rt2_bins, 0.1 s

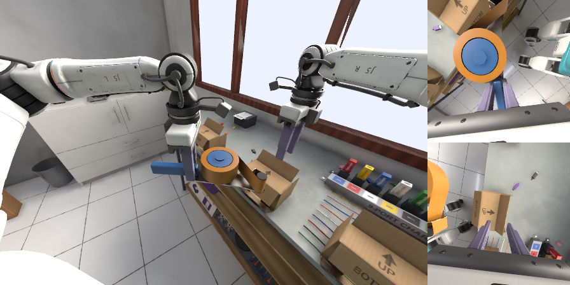R 578 -26 196, 0 0 -100, 89 -47 0, 46. L 386 210 186, 0 0 -100, -94 -35 0, 22. Base. Head 24 34. Camera 151 36 484, 75 34 -57, 41 -91 0

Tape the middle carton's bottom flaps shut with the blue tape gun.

0 128 129 128 128 128 128 163 128 128 128 128 128 128 255 128 128 127 128 128
